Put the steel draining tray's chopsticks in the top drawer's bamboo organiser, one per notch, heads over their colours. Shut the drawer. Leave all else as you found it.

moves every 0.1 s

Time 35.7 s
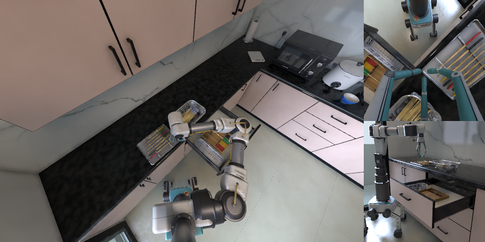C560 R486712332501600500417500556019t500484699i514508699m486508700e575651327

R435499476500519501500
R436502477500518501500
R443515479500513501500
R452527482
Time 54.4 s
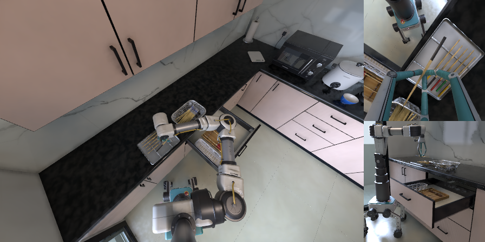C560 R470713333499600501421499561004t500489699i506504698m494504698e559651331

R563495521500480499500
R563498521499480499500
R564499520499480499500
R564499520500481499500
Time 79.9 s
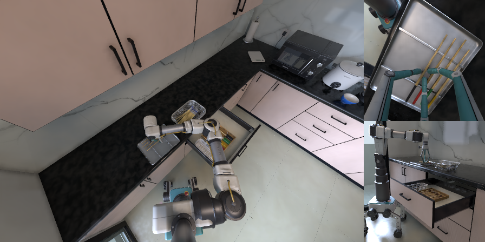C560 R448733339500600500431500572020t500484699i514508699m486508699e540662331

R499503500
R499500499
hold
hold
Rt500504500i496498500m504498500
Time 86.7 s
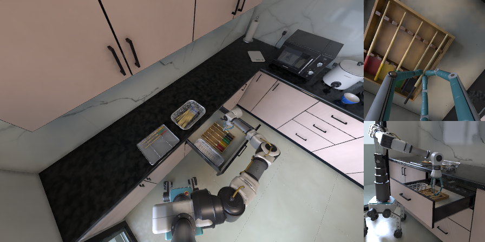C560 R604773382500600500572500570004t500489699i505505699m495505698e618671295

R499520498
R500516499
R499509499
Re497500503
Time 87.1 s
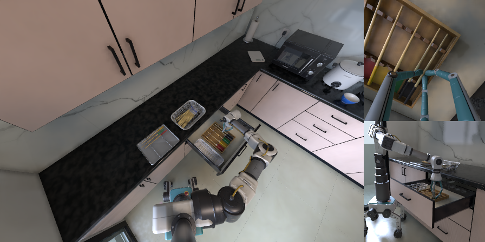C560 R605779382500600500572500570004t500489699i505505699m495505698e616674296

hold
hold
R499499498
Rt500505498i497497498m504496498
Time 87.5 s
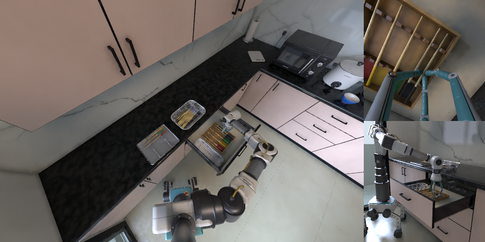C560 R604780382500600500571500570004t500490699i505505699m495505698e616673296

Rt500502499i499499499m501499499
Rt500499500i501500500m499500500
Rt500498500i501500500m499500500
Rt500498500i502500500m498500500
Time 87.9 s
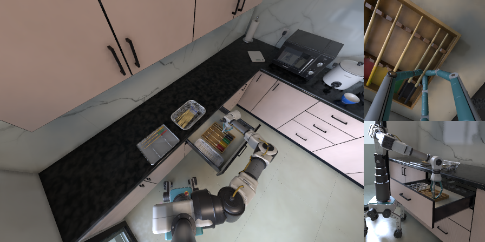C560 R604780382500600500572500570007t500488699i506506698m494506698e616673296

Rt500498500i502501500m497501500
Rt500497500i504501500m496501500
Rt500498500i503501500m497501500
hold
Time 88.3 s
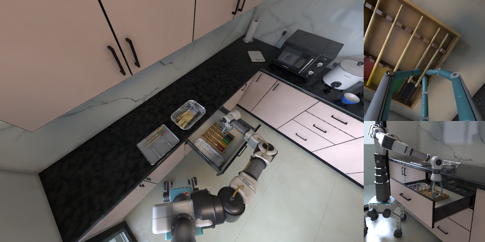C560 R604780382500600500571500570014t500485699i510507698m490508698e616673296

hold
R500486499
R500472499
R500453499t500499500i502501500m499500500
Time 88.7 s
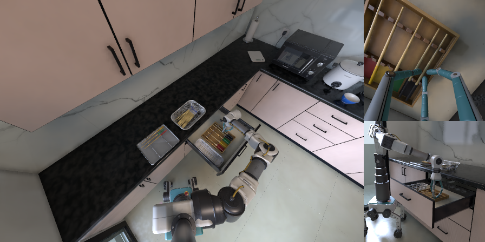C560 R605776382500600500572500570014t500485699i510508699m490508698e617672295

R499442499i503501501m497500501
R498434499500498500500i503500501
R496431499500496500500e508476495
R493431497500492500500
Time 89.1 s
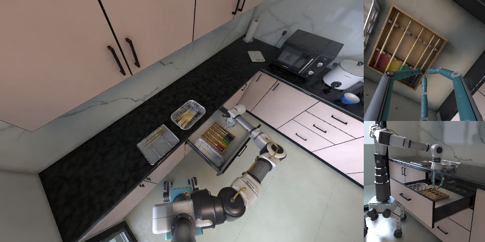C560 R604756382500600500570500571018t500484699i513508699m487508699e621665292

R489431496500488500500m499500500
R481434494499484500500
R474436493499483500500
R465442491499483500500
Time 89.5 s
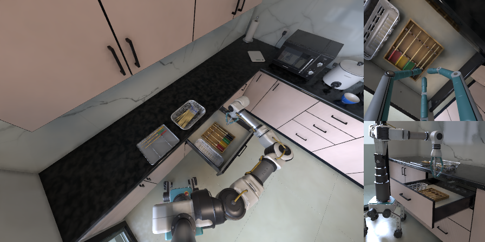C560 R599733381500600500557499582019t500484699i513508699m486508699e623657291

R457448489500483500500e496485507
R449456486500483500500e494486509
R444464485500483500500
R439473484499483500500
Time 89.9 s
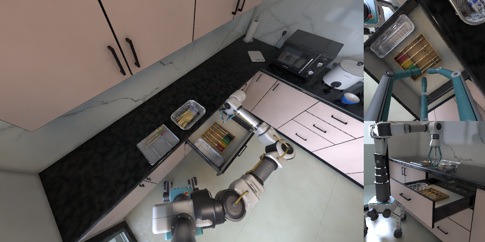C560 R583717377500600501539499592019t500484699i514508699m486508699e622653293

R436481484499483501500
R434488483499483501500
R433493483500483501500e482498521
R433496483500483500500e480498522
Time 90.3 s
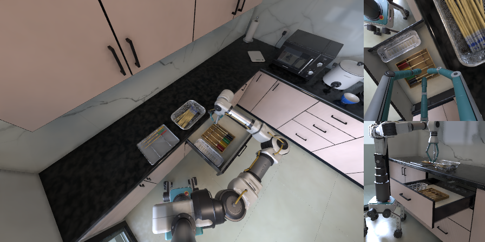C560 R560712372500600500519500598019t500484699i514508699m486508699e616652300

R433498483500483500500e477498523
R433498483500483500500e475500524
R433499482500483501500e472501525
R433499482500483501500e469501526
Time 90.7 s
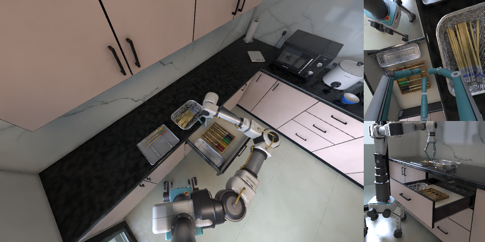C560 R537712366500600501499499600019t500484699i514508699m486508699e608651309

R433499483499483501500
R433498483500483500500
R433499483500483500500
R433499483500483500500
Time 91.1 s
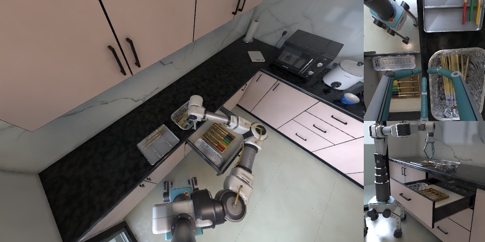C560 R514711360500600500478500598019t500484699i514508699m486508699e594651318

R433499483500483501500e454499523
R433499483500483501500e452498521
R433499483500483501500e450498519
R433499482500483500500
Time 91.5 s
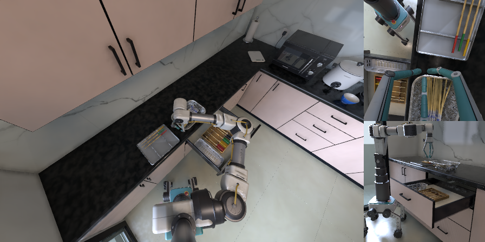C560 R491712355500600500459500591019t500484699i514508699m486508699e577650326

R433499483500483500500
R433499483500483501500
R433499483500484501500
R433500483500484501500
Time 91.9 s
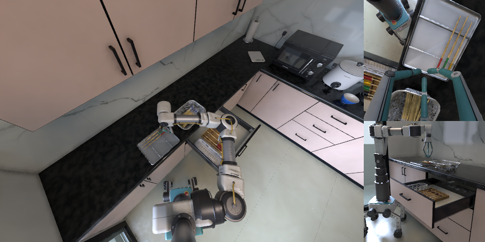C560 R468712349500600499441500581019t500484699i514508699m486508699e557651331

R434502483500485501500e441499503
R441514484e448504500
R451526486501495500500
R468534491
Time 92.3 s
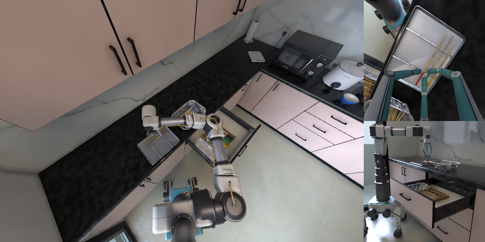C560 R448716344500600499431501572019t500484699i514508699m486508699e538651332

R483532495
R494521498
hold
R500501499500500501500
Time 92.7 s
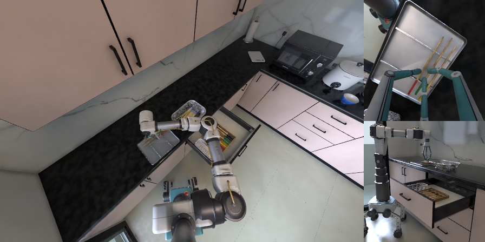C560 R444725343500600500430500572019t500484699i514508699m486508699e535656331

hold
hold
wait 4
R499500499
hold
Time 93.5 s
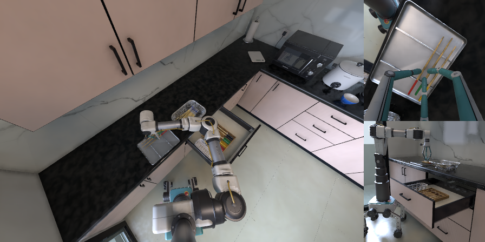C560 R444725343499600499430500572019t500484699i514508699m486508699e535656331

hold
R499507499
R499514499
R498519498501500499500
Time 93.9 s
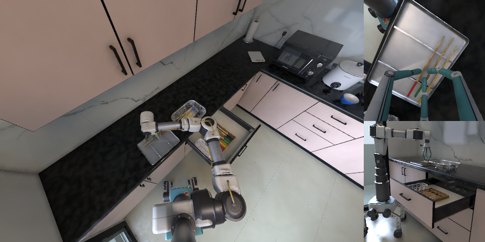C560 R444728343500600499430500572019t500484699i514508699m486508699e535658331

R498518499
R498515499
R499512499
R500508498
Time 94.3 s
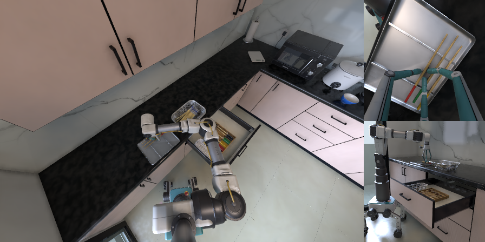C560 R443733343500600500430500572019t500484699i514508699m486508699e534661331

hold
R499500499
hold
hold
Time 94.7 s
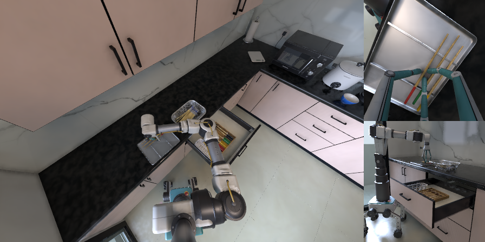C560 R443734343500600500430500572019t500484699i514508699m486508699e534662331

Rt500502500i498499500m502499500
Rt500504500i496498500m504498500
Ri496497500
Rt500504500i497498500m504498500
Rt500502500i497498499m503498499
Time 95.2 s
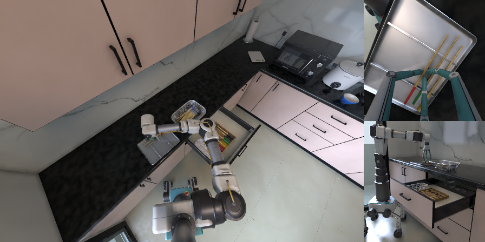C560 R443734343500600500430500572010t500488699i510506700m490506699e534662331

Rt500506498i492495497m508495497
hold
Rt500507498
Ri496495498
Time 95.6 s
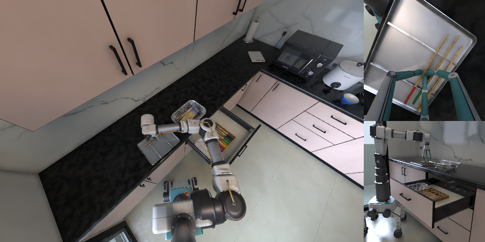C560 R443734343500600500430500572004t500489699i506505698m494505698e534662331

Rm503495498
hold
hold
R500487499i495496498m505496498
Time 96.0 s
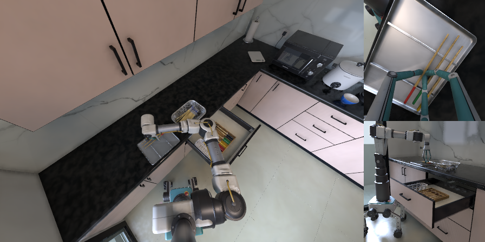C560 R443734343500600500430500572004t500489699i506505698m494504698e534662331

R502474499500501500500
R508457500500503500500e508476502
R518450500500506500500
R534451503500511500500
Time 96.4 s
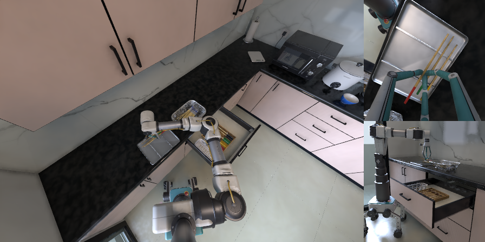C560 R446722344500600500433500574004t500489699i505505698m495505698e537655331

R549461503500516499500
R561476505499520499500
R566488505499522499500
R568496505500522500500e564499493
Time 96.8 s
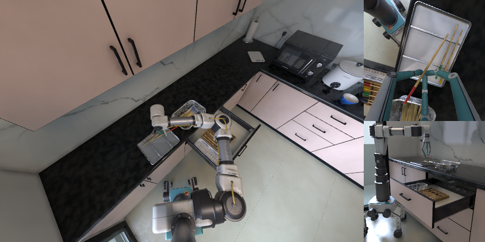C560 R465712346500600500450500587004t500489699i505505698m495505698e555651332

R568498505500522500500e564499489
R568499506500521500500e563499485
R568499506499521499500
R569499505499521499500
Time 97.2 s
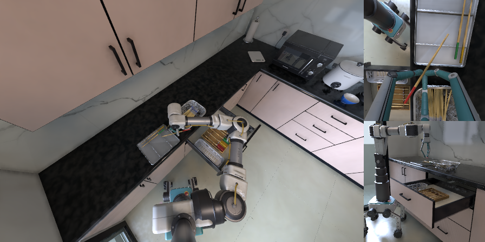C560 R486712347499600500471499596004t500489699i505505698m495505698e578650326

R569499505500522499500
R569499505500522499500
R568499506500522499500
R568499506500521499500e552499465
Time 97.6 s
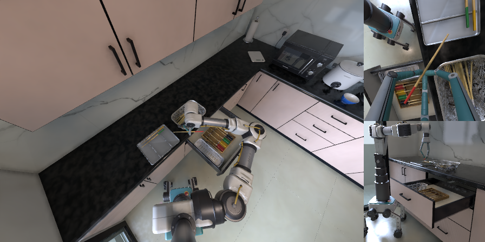C560 R513712350500600500500500600004t500489699i505505698m495505698e598651316

R568499506500521500500
R568500505500521500500
R568502505500522499500
R567507505500522499500
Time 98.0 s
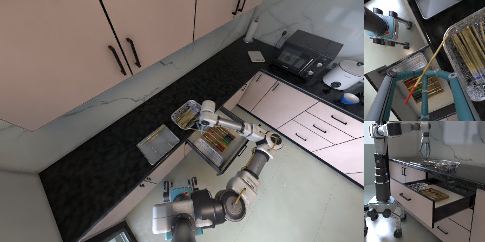C560 R537712352499600500526500597004t500489699i505505698m495505698e614652303

R566513505500522499500
R564521505500521500500
R560529505500521499500e526506464
R554539504500521499500
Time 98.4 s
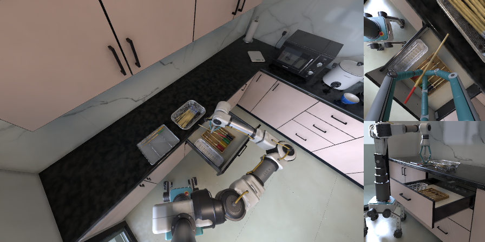C560 R560719354499600500550501586004t500489699i505505698m495505698e624654290

R546547504500521499500
R538555502500519500500
R529560502501515500500
R521563501501509500500
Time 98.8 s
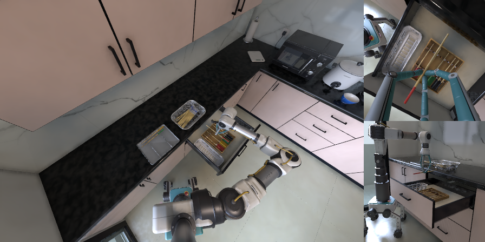C560 R574738356499600499569501572004t500489699i505505698m495505698e629658282

R513566500
R507566500e497517502
R502565499e494517507
R500555499
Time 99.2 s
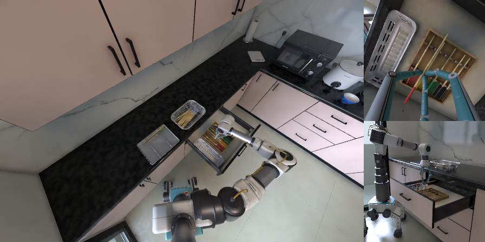C560 R578761356500600499571501570004t500489699i505505698m495505698e628664283

R499542498
R499524499
hold
hold
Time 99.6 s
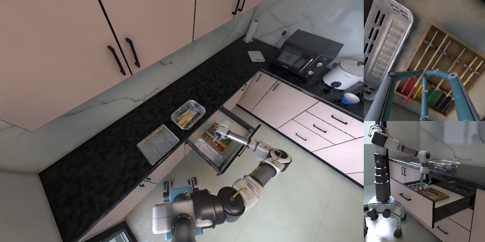C560 R578772356500600499571501570004t500489699i505505698m495505698e626668284

hold
hold
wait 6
R499507499
R499515499
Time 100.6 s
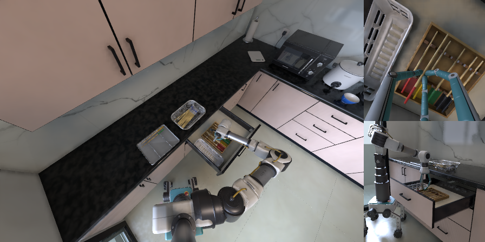C560 R578773356500600500571500570004t500489699i505505698m495505698e626668284

R499520499500501499500
R499517499
R499511499
hold
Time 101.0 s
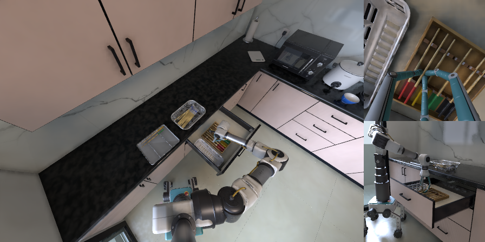C560 R578779356500600500572500570004t500489699i505505698m495505698e625671285

R499500499
hold
hold
Rt500503499i497498499m502498499
Rt500499500i499500500m500499500
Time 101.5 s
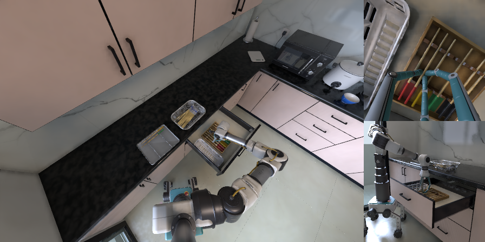C560 R578780356500600500572500570005t500489699i505505698m494505698e625671286

Ri501500500m499500500
Rt500498500i502501500m499501500
Rt500498500i502501500m498501500
Rt500497500i503501500m497501500
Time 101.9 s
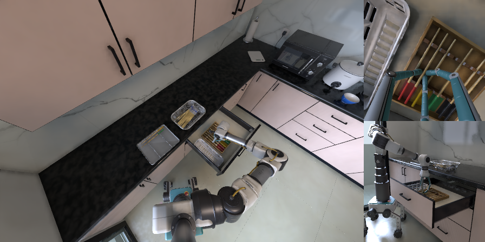C560 R578780356500600500572500570009t500487699i507506699m493506698e625671286

Rt500498500m497501500
Ri504501500m497501500
Rm497501500
Ri503501501m497501501
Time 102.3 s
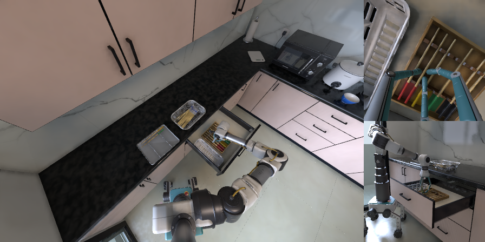C560 R578780356500600500572500570015t500485699i511507699m489508698e625671286

hold
Ri502500500
Ri501500500m499500500
Rt500499500
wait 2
R499487499i501500500m499500500
R499473499
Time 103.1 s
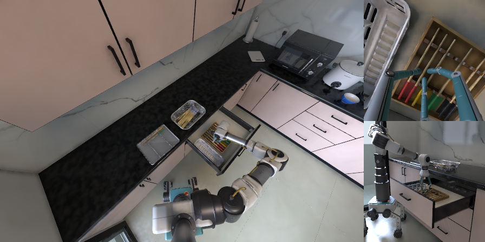C560 R578778356500600500572500570019t500484699i514508699m486508699e625671285

R499454499
R500442499500499500500
R499435499500497500500e508477492
R497432499500493500500
